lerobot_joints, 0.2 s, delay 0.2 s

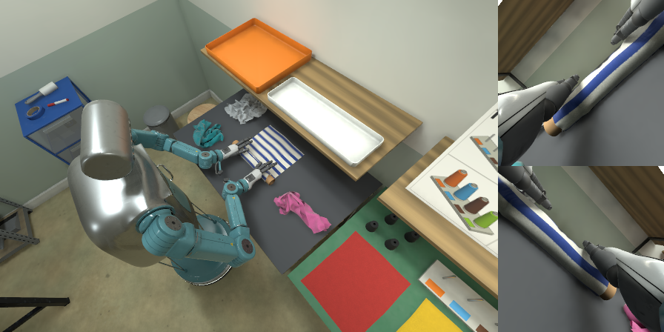R joints 37 28 -75 102 -30 -68 87, 508 -95 -4, 47 0 -88, 88 0 47, 29, tips 55 104 74, 27 143 97, 4 153 102. L joints 31 27 -67 102 -32 -65 81, 508 95 -3, 47 0 -88, -88 0 -47, 29, tips 55 -104 74, 27 -144 97, 4 -153 102. Torso joints 295. Base. Camera 243 -579 1073, 20 47 -86, 80 -59 -13
{"right_j1.pos": 37.0, "right_j2.pos": 28.4, "right_j3.pos": -75.1, "right_j4.pos": 101.5, "right_j5.pos": -30.4, "right_j6.pos": -68.4, "right_j7.pos": 87.4, "right_grip.pos": 30, "right_thumb_x.pos": 55.2, "right_thumb_y.pos": 104.1, "right_thumb_z.pos": 74.2, "right_index_x.pos": 27.1, "right_index_y.pos": 143.2, "right_index_z.pos": 96.7, "right_middle_x.pos": 4.3, "right_middle_y.pos": 153.3, "right_middle_z.pos": 102.2, "left_j1.pos": 30.9, "left_j2.pos": 26.6, "left_j3.pos": -67.0, "left_j4.pos": 102.0, "left_j5.pos": -32.2, "left_j6.pos": -65.4, "left_j7.pos": 81.2, "left_grip.pos": 30, "left_thumb_x.pos": 55.3, "left_thumb_y.pos": -104.2, "left_thumb_z.pos": 74.2, "left_index_x.pos": 26.8, "left_index_y.pos": -143.5, "left_index_z.pos": 96.8, "left_middle_x.pos": 4.3, "left_middle_y.pos": -153.4, "left_middle_z.pos": 101.9, "t1.pos": 294.5, "forward.pos": 0.0, "left.pos": 0.0, "turn_left.pos": 0.0}

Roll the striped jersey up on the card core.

{"right_j1.pos": 36.5, "right_j2.pos": 28.2, "right_j3.pos": -75.2, "right_j4.pos": 101.0, "right_j5.pos": -31.1, "right_j6.pos": -68.3, "right_j7.pos": 88.0, "right_grip.pos": 30, "right_thumb_x.pos": 55.3, "right_thumb_y.pos": 104.1, "right_thumb_z.pos": 74.1, "right_index_x.pos": 27.2, "right_index_y.pos": 143.2, "right_index_z.pos": 96.6, "right_middle_x.pos": 4.3, "right_middle_y.pos": 153.3, "right_middle_z.pos": 102.2, "left_j1.pos": 30.2, "left_j2.pos": 26.4, "left_j3.pos": -67.2, "left_j4.pos": 101.2, "left_j5.pos": -33.3, "left_j6.pos": -64.8, "left_j7.pos": 82.1, "left_grip.pos": 30, "left_thumb_x.pos": 55.3, "left_thumb_y.pos": -104.2, "left_thumb_z.pos": 74.2, "left_index_x.pos": 27.0, "left_index_y.pos": -143.0, "left_index_z.pos": 97.2, "left_middle_x.pos": 4.3, "left_middle_y.pos": -153.4, "left_middle_z.pos": 101.9, "t1.pos": 294.5, "forward.pos": -0.1, "left.pos": 0.0, "turn_left.pos": 0.0}
